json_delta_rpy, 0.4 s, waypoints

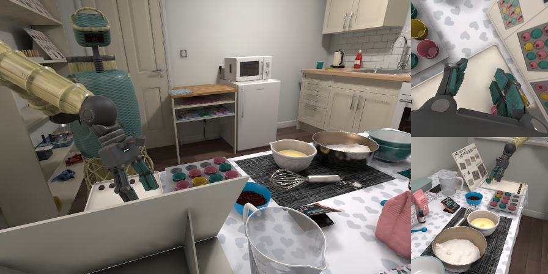R 879 -108 90, 37 19 -91, 45 -89 0, 59. Base. Camera 1374 -229 424, -77 53 -37, 58 81 -5

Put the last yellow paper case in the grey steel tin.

{"arm": {"position": {"x": 30.5, "y": -128.0, "z": -3.6}, "rotation": {"roll": 0.0, "pitch": 0.1, "yaw": 0.0}}}
